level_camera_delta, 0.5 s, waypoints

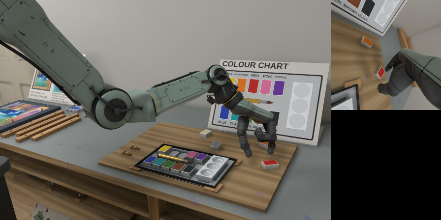R 255 458 862, 4 93 -37, 99 2 16, 30, tips 20 22 148, 20 91 150, 8 53 89, -13 48 79. Camera 1348, -3 33 94, 100 8 0

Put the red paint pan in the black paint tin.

R534514498496511498499t500500500i500500500m500499500r500500500
